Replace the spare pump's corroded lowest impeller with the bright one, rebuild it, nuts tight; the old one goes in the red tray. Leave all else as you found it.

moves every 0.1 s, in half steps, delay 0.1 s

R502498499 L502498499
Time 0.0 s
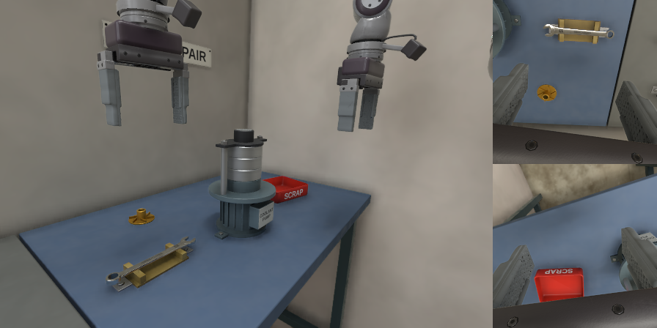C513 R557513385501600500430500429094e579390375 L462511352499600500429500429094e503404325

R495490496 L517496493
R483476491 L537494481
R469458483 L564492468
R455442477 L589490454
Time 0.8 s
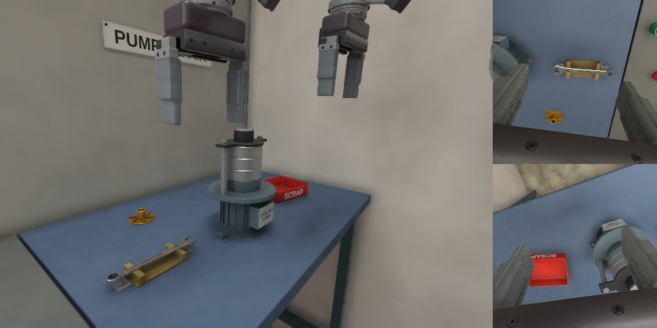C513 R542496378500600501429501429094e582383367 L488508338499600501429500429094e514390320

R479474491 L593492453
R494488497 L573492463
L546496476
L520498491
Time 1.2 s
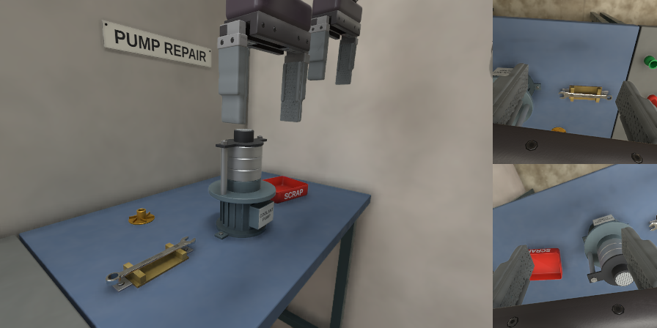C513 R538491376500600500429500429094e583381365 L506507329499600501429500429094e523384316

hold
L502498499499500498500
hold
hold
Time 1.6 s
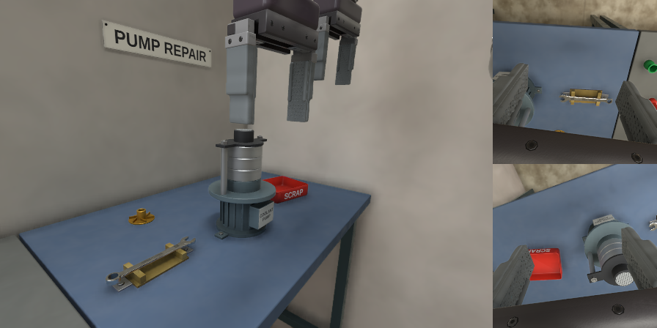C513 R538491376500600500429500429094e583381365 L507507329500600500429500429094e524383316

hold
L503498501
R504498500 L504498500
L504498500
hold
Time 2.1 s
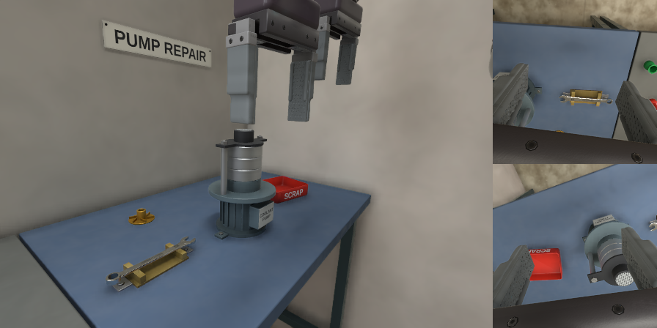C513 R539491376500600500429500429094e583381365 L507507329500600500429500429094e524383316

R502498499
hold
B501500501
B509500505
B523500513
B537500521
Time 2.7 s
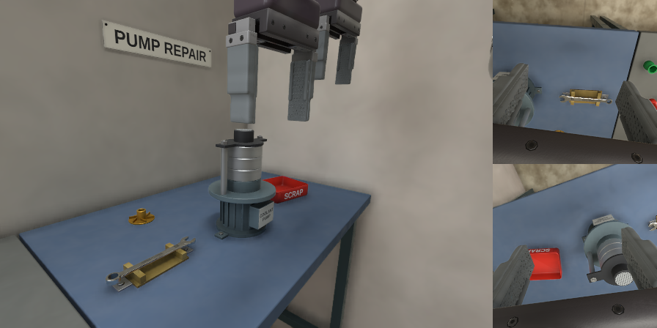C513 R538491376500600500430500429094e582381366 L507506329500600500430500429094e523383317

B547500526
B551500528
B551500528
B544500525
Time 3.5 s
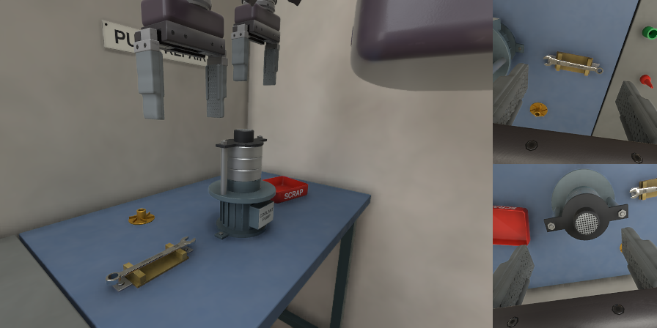C513 R504491391500600500439500420094e551381385 L479507339500600500440500420094e499383328

hold
hold
hold
L498500504
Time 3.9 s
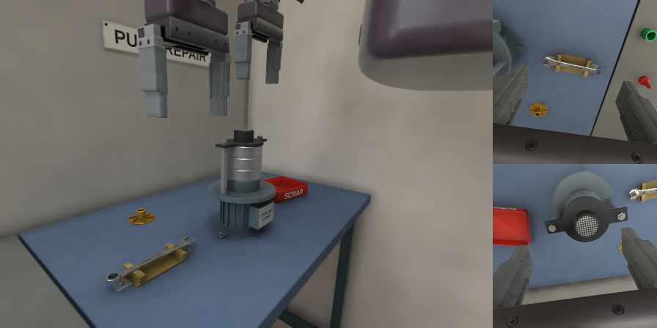C513 R505491389500600500439500420094e551381385 L481506338500600500440500420094e498383328

hold
hold
hold
hold
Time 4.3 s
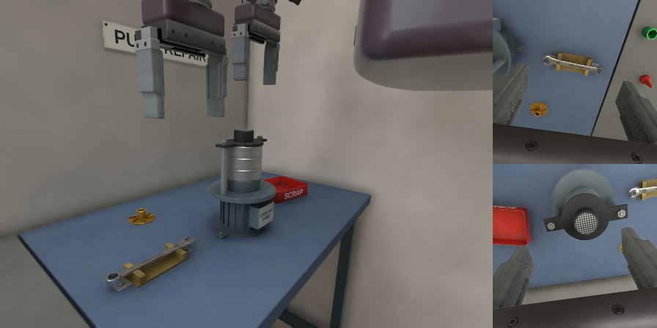C513 R504491390500600500439500420094e550381385 L480507339500600500440500420094e498383329

R503510505500518500460
R504520511500540500460
R507528517500564500460
R510532517498582501472
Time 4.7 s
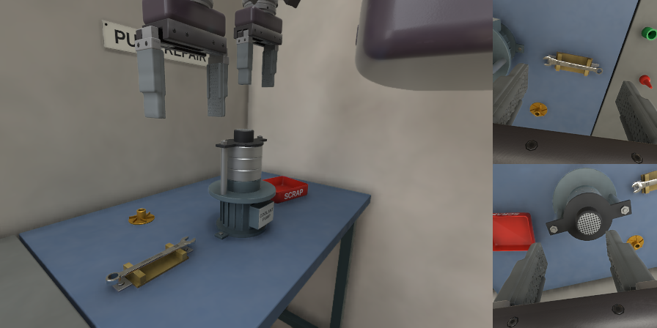C513 R505493391500600500429500430054e549382386 L480507339500600500440500420094e498383329

R511532515499594503500
R509530516501598502500
R509530516500600500500
R508530514500602500500
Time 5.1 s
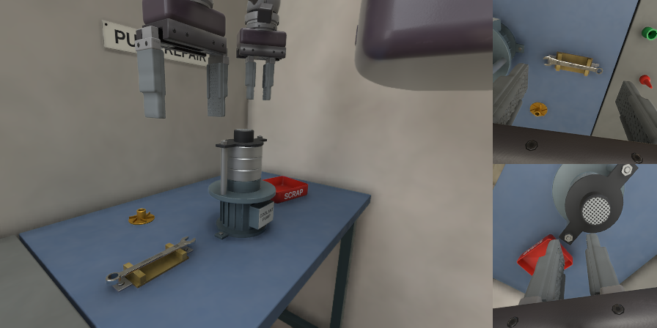C513 R506501395500600500401500489026e546386389 L480507339500600500440500420094e498383328

R506528515501600502500
R509528516499596503500
R509530516499590503500
R508530514500582500500
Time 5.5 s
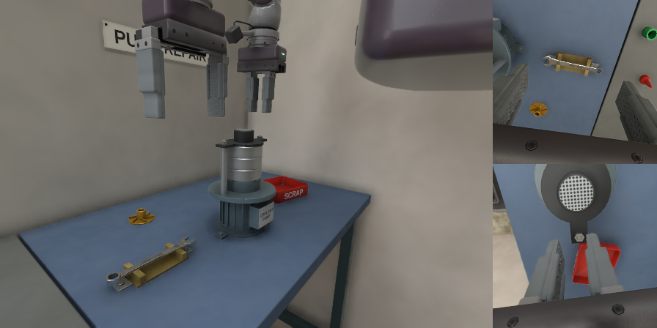C513 R508507398500600500420500559026e542390391 L480507339500600500440500420094e498383329

R508526514500566500500
R507522512500548500500
R504512507501526502500
hold
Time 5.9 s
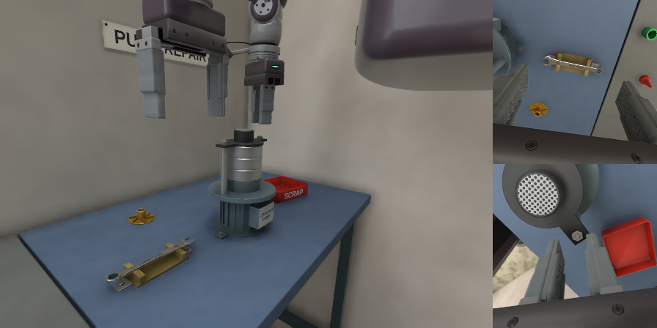C513 R509513401500600500458501591026e540394394 L480507339500600500440500420094e498383328

hold
R502516499500498500500
R502532499
R500534500
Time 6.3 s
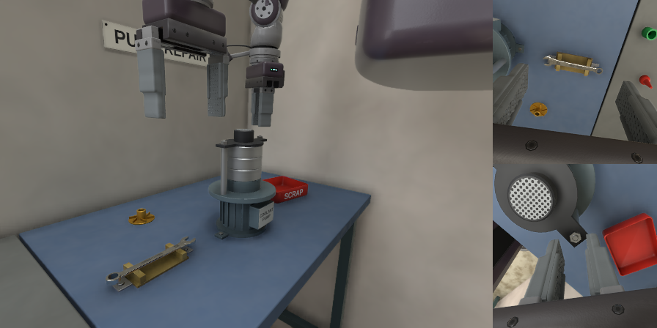C513 R509515401500600500462500592026e539395394 L480507339500600500440500420094e498383328

R500524500500498500500
R502512499
hold
hold
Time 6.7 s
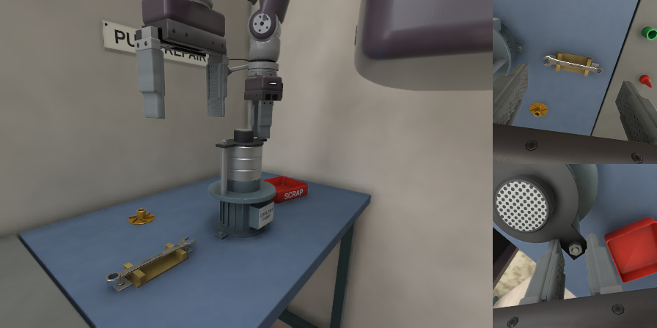C513 R508521401500600500461500592026e535399395 L480507339500600500440500420094e498383329

hold
R503498501500500500474
hold
hold
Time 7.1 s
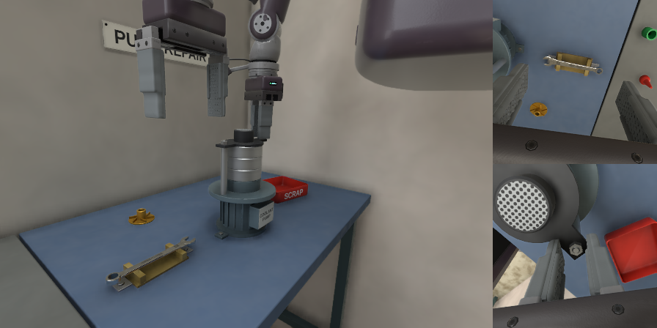C513 R509521401500600500461500592014e535399395 L480507339500600500440500420094e498383328

hold
hold
hold
R502498499500470500500
R500498500500438500500
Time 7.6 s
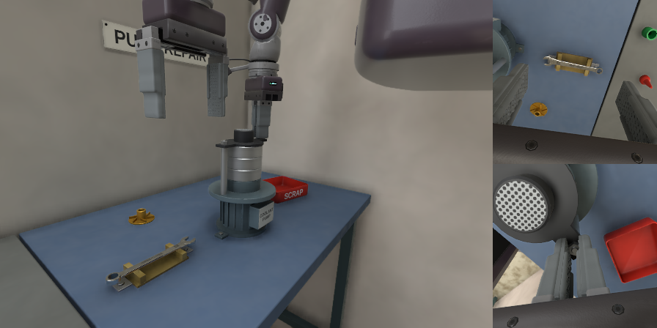C513 R508521402500600500458500591011e535399395 L480507339500600500440500420094e498383328

R500498500500414500500
R500498500500398500500
R500498500502390499500
R500498500503388501500
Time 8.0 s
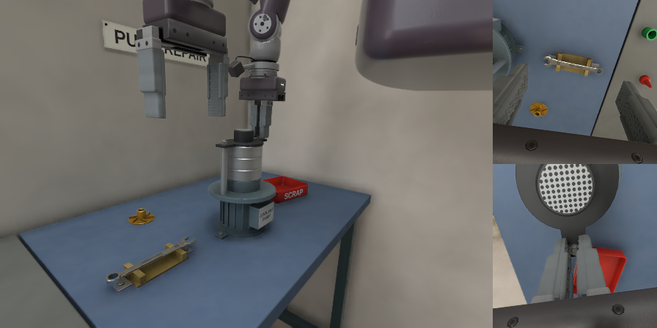C513 R509521402500600500411500545011e535399395 L480507339500600500440500420094e498383329

R500498500503388501500
R500498500503390501500
R500498500503390501500
R500498500503388501500
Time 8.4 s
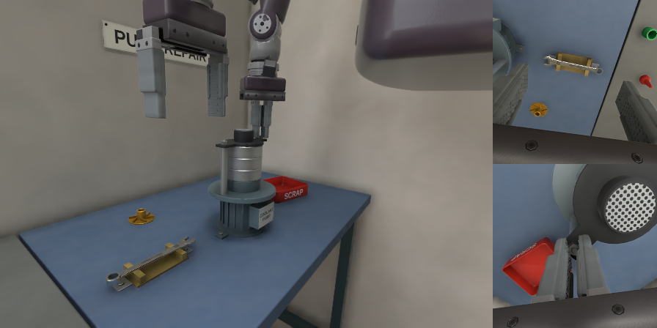C513 R509521402500600499406500465011e536399395 L480507339500600500440500420094e498383329

R500498500503388501500
R500498500503390501500
R500498500503388501500
R500498500501388502500
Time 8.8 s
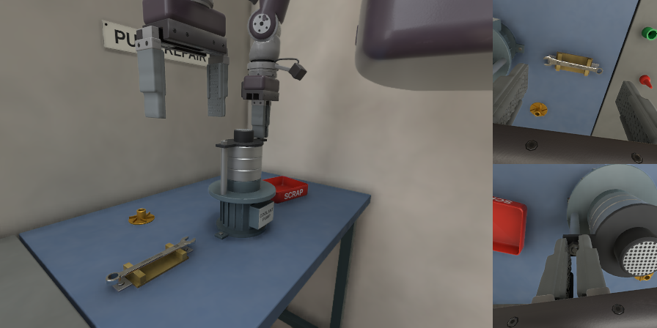C513 R509521402501600499463500407011e535399395 L480507339500600500440500420094e498383329

R500498500501390502500
R499498498501390502500
R499498498501388502500
R499498498501388502500
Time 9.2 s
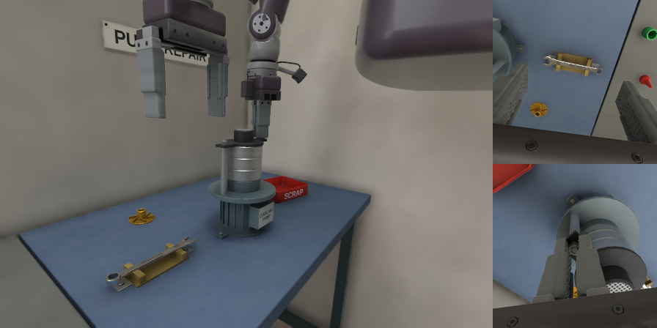C513 R509521402501600500544499410011e535399395 L480507339500600500440500420094e498383329

R499498498501390502500
R499498498501390502500
R499498498501388502500
R499500498501388502500
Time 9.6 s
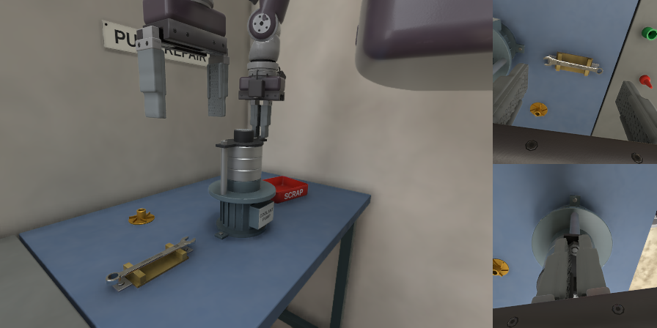C513 R509521402501600500596499472011e536399395 L480507339500600500440500420094e498383329

R499500498501390502500
R499500498501390502500
R499500498501388502500
R499500498501396502500
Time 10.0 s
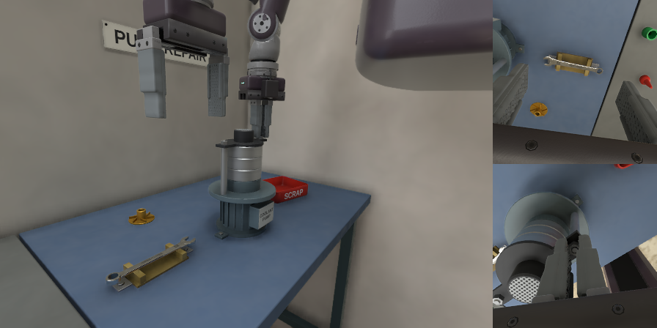C513 R509521402501600500585499552011e536399395 L480507339500600500440500420094e498383329

R499500498501436502500
R499500498501476502500
hold
hold
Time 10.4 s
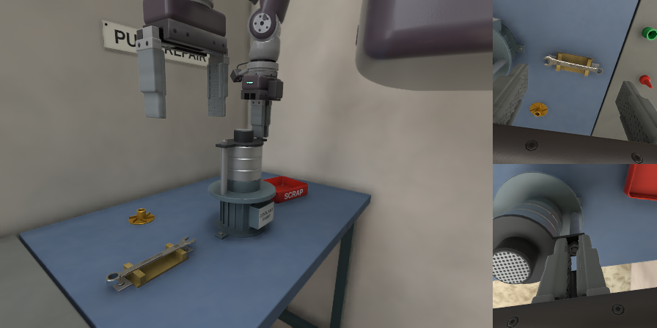C513 R509521402501600500558500581011e536399395 L480507339500600500440500420094e498383329

R502498499500500500500
hold
hold
hold
R502498499500500500500
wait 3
R502498499500510500510
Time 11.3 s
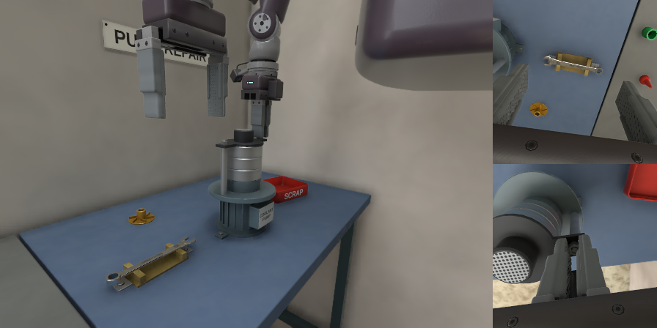C513 R509521402501600500558500582011e536399395 L480507339500600500440500420094e498383328

R502498499501552502500
R502498499499594503500
R502500499498616501500
R502500499498620501500
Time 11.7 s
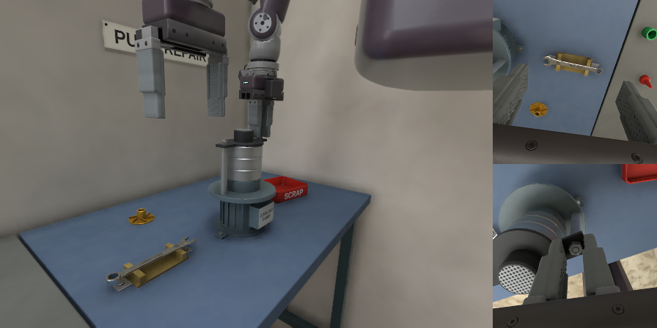C513 R508521402500600500583500556021e536399395 L480507339500600500440500420094e498383328

R502498499500620500500
R502498499500620500500
R502498499500620500500
R503498501498620501500
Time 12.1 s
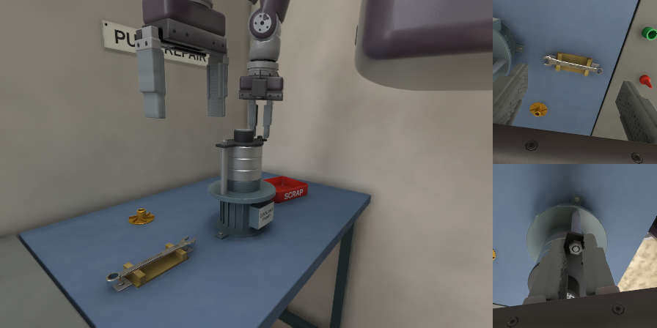C513 R508521401500600500595500470021e536399395 L480507339500600500440500420094e498383328

R503498501498620501500
R503500501498620501500
R502500499500620500500
R502498499500620500500
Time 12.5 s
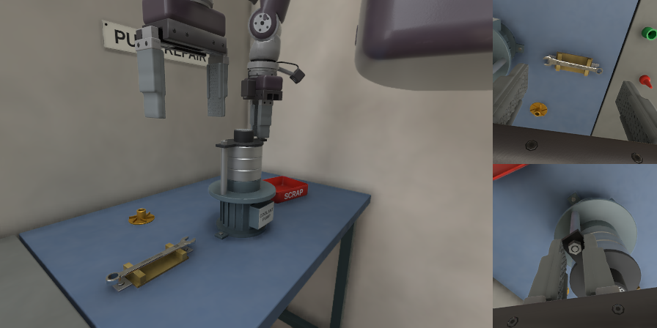C513 R508521402500600500536500407021e536399395 L480507339500600500440500420094e498383328

R502498499498620501500
R502498499498620501500
R503498501498620501500
R502498499498620501500
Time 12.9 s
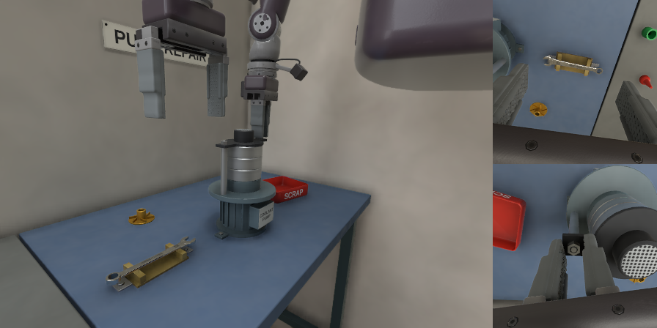C513 R508521401500600500449500414021e536400395 L480507339500600500440500420094e498383328

R502498499500620500500
R502498499500620500500
R502498499498620501500
R503498501498620501500
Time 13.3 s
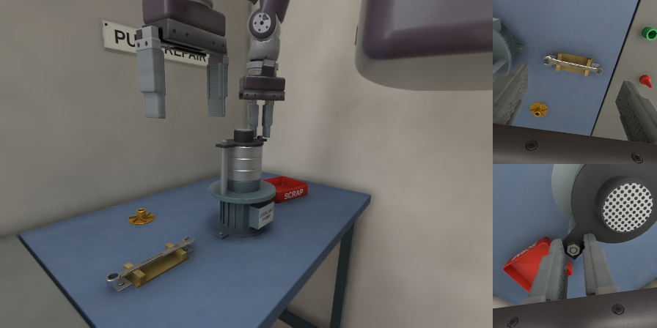C513 R508521401500600500401500486021e536400395 L480507339500600500440500420094e498383329

R503500501500620500500
R503500501500620500500
R502498499501620502500
R502498499501612502500
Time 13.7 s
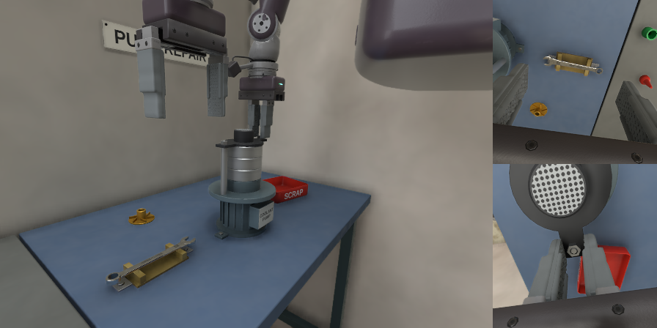C513 R508521402500600500427500568021e536400395 L480507339500600500440500420094e498383329

R503498498498570501500
hold
hold
hold
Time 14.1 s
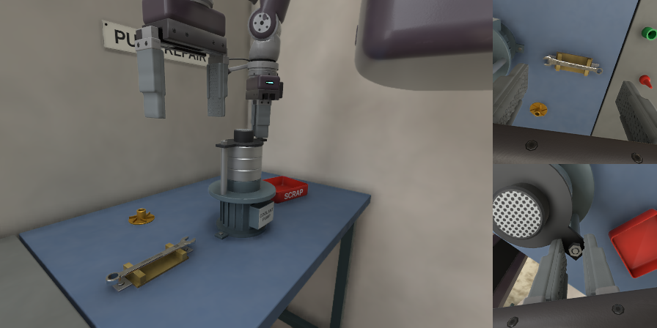C513 R508521401500600500473500596021e536399395 L480507339500600500440500420094e498383328

R503500501500494500487
R503500501502482499500
R502500499502442499500
R502500499500402500500
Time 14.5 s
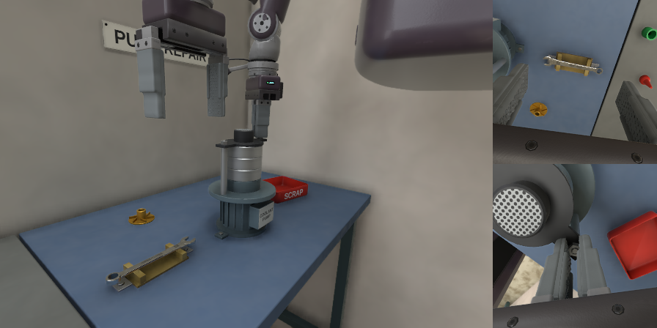C513 R508521402500600500467500594012e536400395 L480507339500600500440500420094e498383328

R503500501500384500500
R503500501503382501500
R503500501503382501500
R501500502500382500500
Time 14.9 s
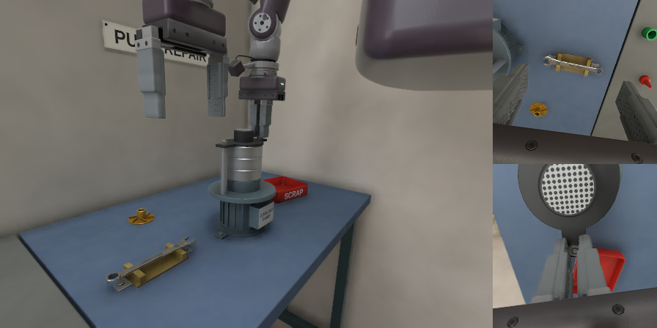C513 R508521401500600500410500543012e536400395 L480507339500600500440500420094e498383329

R501500502500380500500
R501500502503380501500
R501500502503380501500
R498500501501382502500
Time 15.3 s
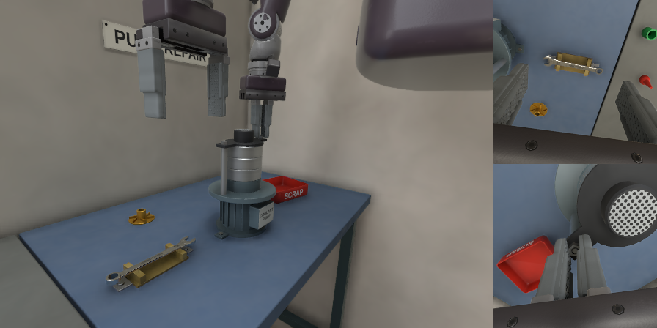C513 R509521401500600500410500457012e536400395 L480507339500600500440500420094e498383329

R498500501500382500500
R498500501501382502500
R498500501501382502500
R497500499503380501500
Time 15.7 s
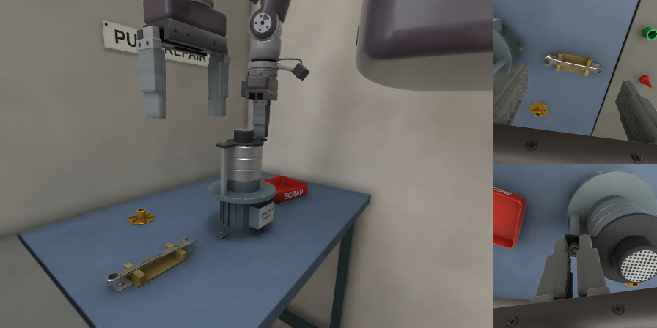C513 R509521402500600500476500403012e537400395 L480507339500600500440500420094e498383329

R497500499503380501500
R497500499501382502500
R499500498501382502500
R498500497501380502500
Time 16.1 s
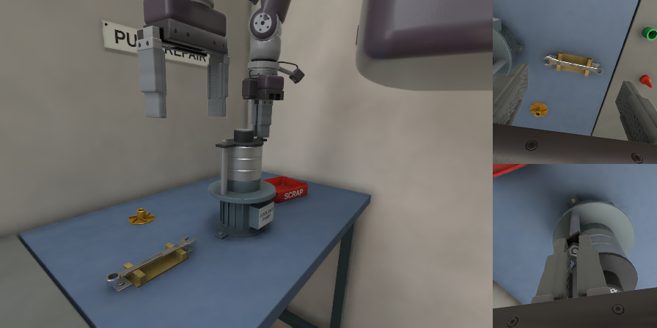C513 R509521402500600500560500420012e537399395 L480507339500600500440500420094e498383329

R498500497503380501500
R498500497503382501500
R500500496501382502500
R500500496500380500500
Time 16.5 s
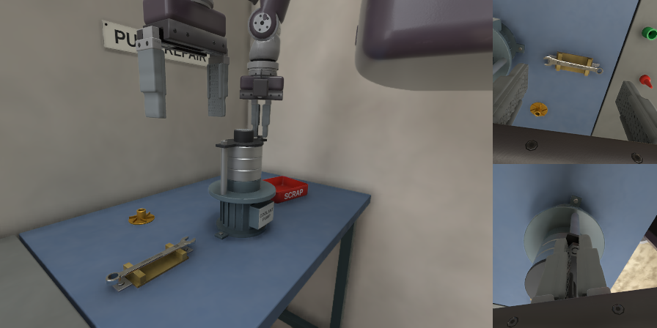C513 R509521402501600500600499496012e537400395 L480507339500600500440500420094e498383329

R500500496500380500500
R501500497500390500500
R502500496500430500500
R502500496500474500500
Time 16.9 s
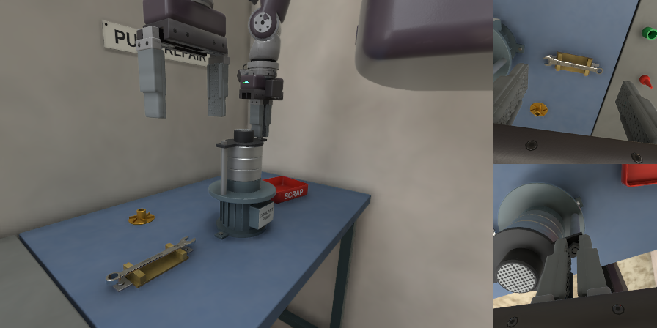C513 R508521402500600500568500574012e537399395 L480507339500600500440500420094e498383329

hold
hold
R502498499500500500500
hold
hold
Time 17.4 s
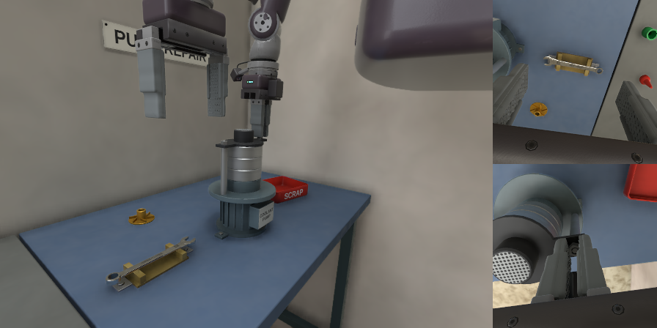C513 R508521402500600501558500581012e537399395 L480507339500600500440500420094e498383328

hold
R502498496498550501510
R502500496498600501509
R502500496498618501500
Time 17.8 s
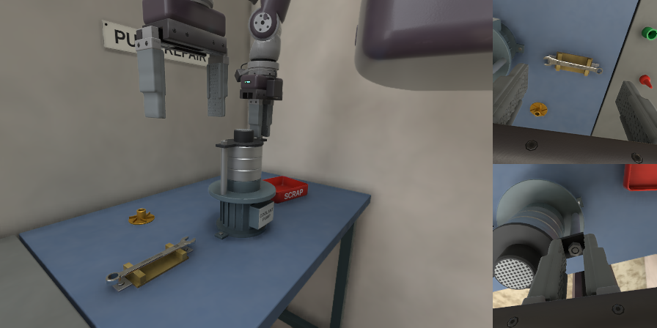C513 R508521402500600500576500565021e537399395 L480507339500600500440500420094e498383328

R502498499500620500500
R503498501500620500500
R503498501498620501500
R502498499498620501500
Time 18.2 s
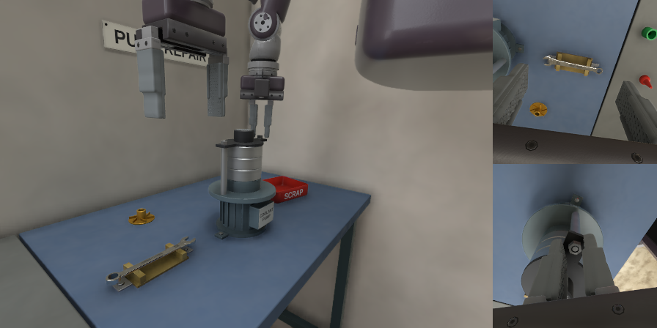C513 R508521401500600500598500481021e537399395 L480507339500600500440500420094e498383328

R502498499498620501500
R502498499500620500500
R503498501500620500500
R503500501498620501500
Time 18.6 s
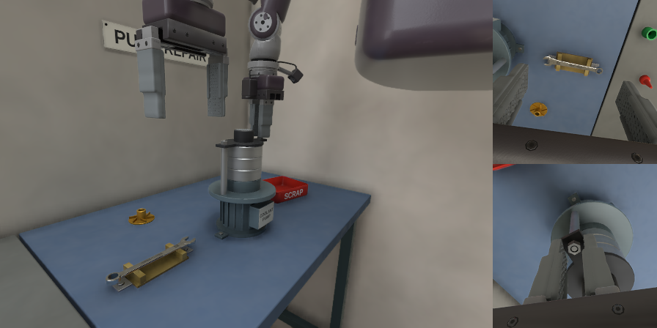C513 R508520401500600500546500411021e537399395 L480507339500600500440500420094e498383328

R502500499498620501500
R502498499498620501500
R502498499498620501500
R503498501498620501500
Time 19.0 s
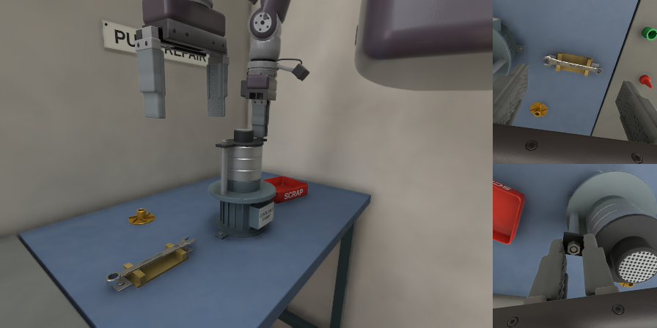C513 R508521401500600500460500408021e537400395 L480507339500600500440500420094e498383329

R503498501500620500500
R502498499500620500500
R502500499498620501500
R502500499498620501500
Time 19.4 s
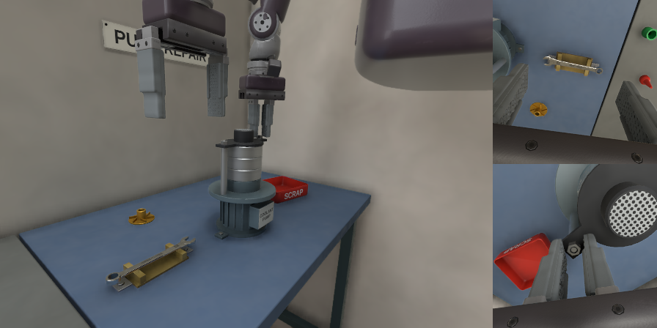C513 R508521401500600500403500474021e537400395 L480507339500600500440500420094e498383329

R503498501498620501500
R502498499500620500500
R502498499500620500500
R502498499501620502500
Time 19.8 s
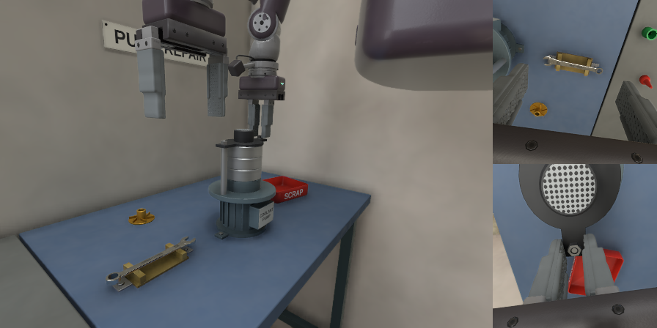C513 R508521401500600500420500560021e537400395 L480507339500600500440500420094e498383328

R503498501499612503500
R504498500498570501500
R502498499500526500500
hold
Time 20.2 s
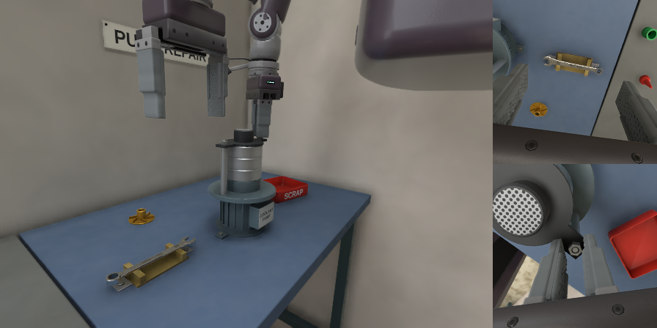C513 R508520401500600500472500596021e537400395 L480507339500600500440500420094e498383328

R502500499
R503500501500498500488
R503498501500492500500
R503498498500480500500
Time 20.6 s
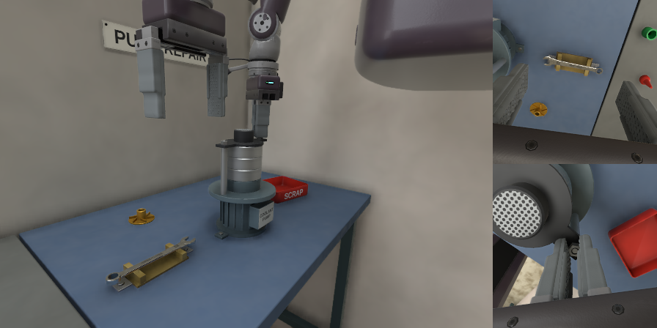C513 R508521402500600500472500596012e537400395 L480507339500600500440500420094e498383329

R503498498500442500500
R503498498500404500496
R504498500500386500500
R503498501502382499500
